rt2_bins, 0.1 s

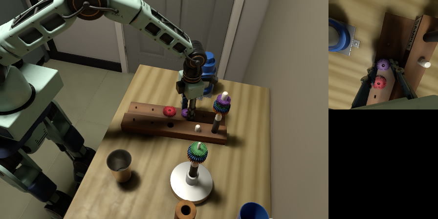R 571 256 30, 0 1 -100, 60 -80 -1, 43. Base. Camera 663 -387 808, -18 61 -77, 96 30 1

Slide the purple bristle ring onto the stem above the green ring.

0 128 128 134 128 128 128 187 128 128 128
